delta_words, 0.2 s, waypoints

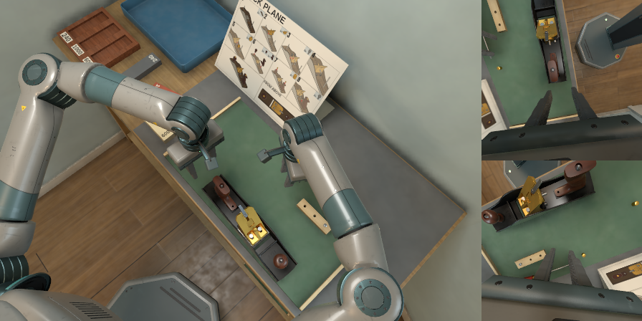R 129 901 340, -1 100 -1, -18 1 98, 34. L -105 850 347, 0 100 0, -78 0 -62, 50. Base. Camera 1012, 0 92 40, 100 0 0

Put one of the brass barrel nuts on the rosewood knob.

R right 8 down 25 away 84 tipaway 1 ccw 28 close 4 L right 0 ccw 1 B500500500
